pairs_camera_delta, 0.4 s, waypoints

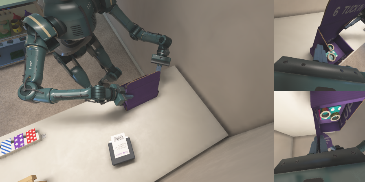R -37 25 831, 65 7 76, -49 -73 49, 7. L 120 -88 898, -22 97 9, -97 -23 7, 0. Base. Camera 915, 4 -48 -88

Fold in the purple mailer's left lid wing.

R: position x=+1 y=-1 z=+0 rotation rx=+0.1 ry=+0.3 rz=+0.0 grip=-1 | L: position x=-3 y=+2 z=+0 rotation rx=+0.1 ry=+0.0 rz=+0.3 | base forward=+0 left=+0 turn_left=+0.0
